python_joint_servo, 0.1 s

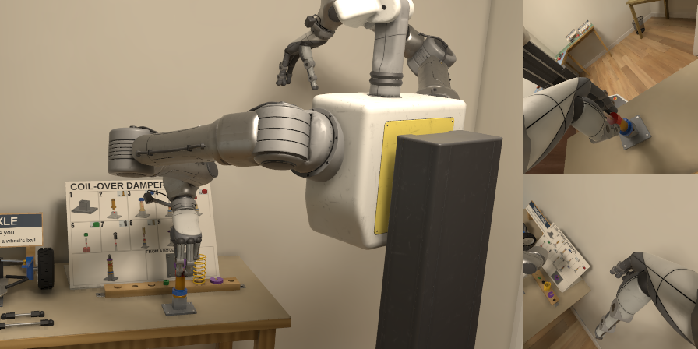R joints 94 74 -47 111 -94 98 -122, 525 -204 583, 0 0 -100, 100 0 0, 104, tips 9 -10 133, 25 112 135, 7 113 135, -11 113 131. L joints 72 32 -84 86 106 -99 -132, 551 127 112, 0 0 -100, 94 -34 0, 19, tips 16 -32 134, 26 -68 135, 6 -68 135, -11 -47 60. Torso joints 830. Base. Camera -839 1092 734, 74 -64 -21, -65 -76 6
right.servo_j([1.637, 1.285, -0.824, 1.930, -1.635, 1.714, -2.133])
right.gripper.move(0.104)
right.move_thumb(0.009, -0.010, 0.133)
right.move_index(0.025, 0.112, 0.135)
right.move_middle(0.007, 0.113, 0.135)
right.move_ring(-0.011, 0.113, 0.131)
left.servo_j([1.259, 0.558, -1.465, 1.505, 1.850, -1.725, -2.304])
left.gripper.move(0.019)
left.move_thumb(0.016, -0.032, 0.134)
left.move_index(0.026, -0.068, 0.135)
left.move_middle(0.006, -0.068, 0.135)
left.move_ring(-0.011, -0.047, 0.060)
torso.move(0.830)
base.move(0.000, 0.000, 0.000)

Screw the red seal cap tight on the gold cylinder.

left.servo_j([1.251, 0.565, -1.453, 1.496, 1.865, -1.712, -2.265])
left.move_thumb(0.016, -0.031, 0.134)
left.move_index(0.026, -0.069, 0.135)
left.move_middle(0.006, -0.069, 0.135)
left.move_ring(-0.011, -0.046, 0.060)
